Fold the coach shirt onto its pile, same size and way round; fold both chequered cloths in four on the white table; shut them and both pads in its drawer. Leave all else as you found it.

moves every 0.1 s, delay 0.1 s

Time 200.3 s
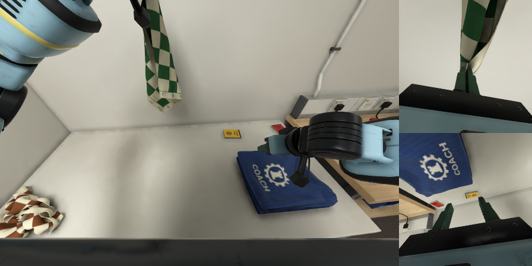C542 R560588324499582557400500499059e633560271 L467482376500499600400500500003e407526300 E500542

B497510506
B497510506
B498511506
B498511506
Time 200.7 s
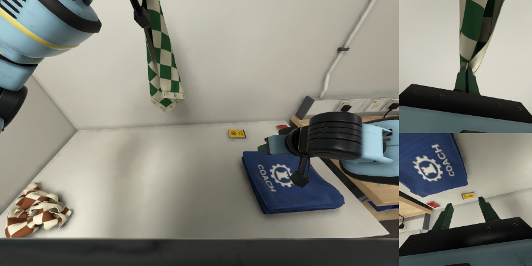C542 R560587324499582557400500499059e632560272 L467482376500499600400500500003e406526299 E500542

B498510507
B497510507
B497510506
B498510506
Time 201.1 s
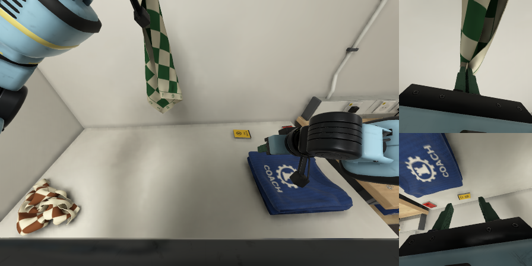C542 R560588324499582557400500499059e633560271 L467482376500499600400500500003e407526299 E500542

B498509506
B498509505
B498508505
B499507504
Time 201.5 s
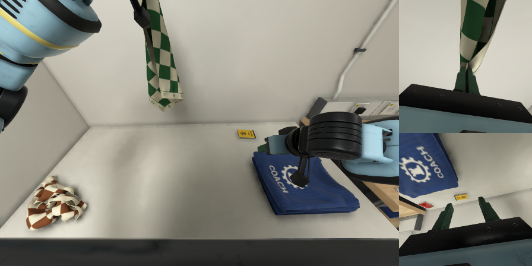C542 R560588324499582557400500499059e633560271 L467482376500499600400500500003e407526299 E500542

R500500500 B499506504
B499506503
B499505503
B499504502
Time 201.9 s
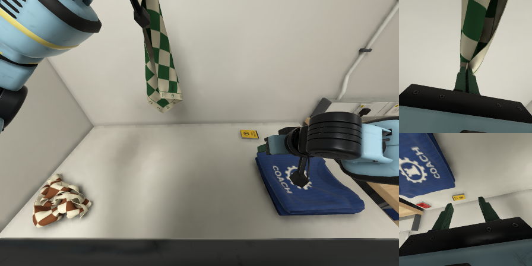C542 R560588324499582557400500499059e633560271 L467482376500499600400500500003e406526299 E500542

B499502502
B499501501
hold
hold
